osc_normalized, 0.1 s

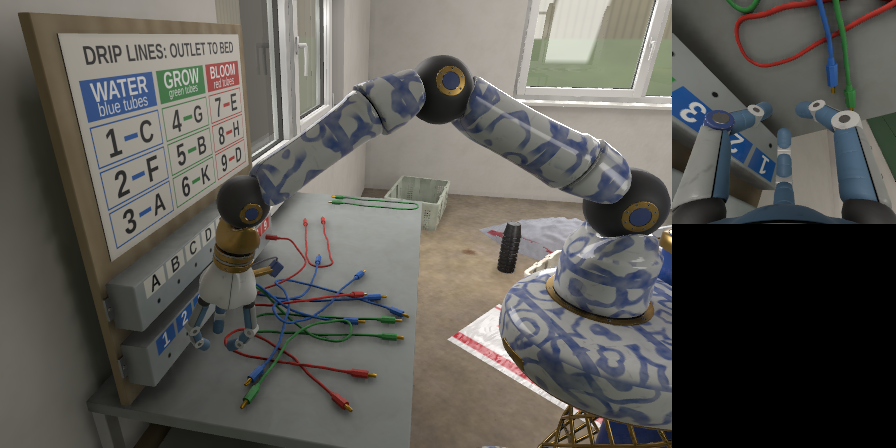R 696 -69 73, 24 -9 -97, -6 99 -11, 32, tips 0 -24 147, 21 12 147, -20 12 147. Base. Camera 608 530 529, -16 -90 -40, -98 18 0

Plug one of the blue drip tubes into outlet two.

[-0.047, 0.022, 0.004, -0.011, 0.078, 0.203, 0.54, 0.000, 0.000, 0.000, 0.000, 0.000, 0.000, 0.000, 0.000, 0.000, 0.000, 0.000, 0.000]
